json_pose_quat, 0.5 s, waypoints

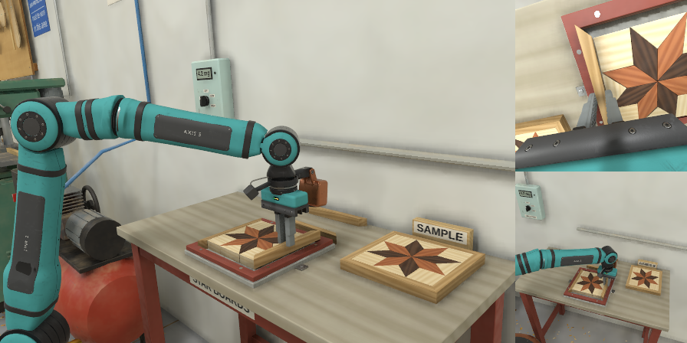R 701 -261 910, 0 0 -100, -41 91 0, 16. Camera 397 -1138 1291, 26 94 -22, 96 -29 -7
{"arm": {"position": [0.701, -0.261, 0.910], "rotation": [0.001, 0.212, -0.977, -0.001], "gripper": 0.016}}

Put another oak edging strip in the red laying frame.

{"arm": {"position": [0.700, -0.260, 0.900], "rotation": [0.000, 0.216, -0.976, -0.001], "gripper": 0.000}}
